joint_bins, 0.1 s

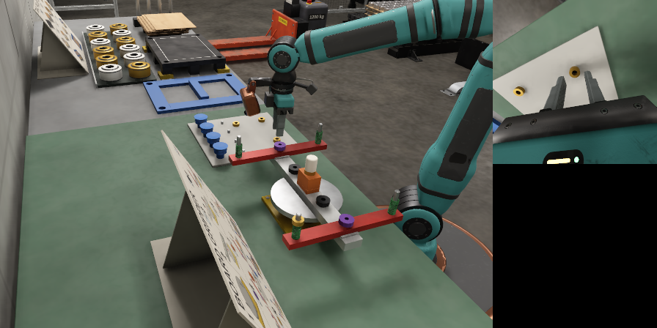R joints 37 -13 124 0 69 -25, 412 -267 44, 0 0 -100, 22 98 0, 34. Base. Camera 942 716 632, -34 -77 -54, -92 38 4

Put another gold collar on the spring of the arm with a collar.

128 129 130 128 126 128 78 128 128 128
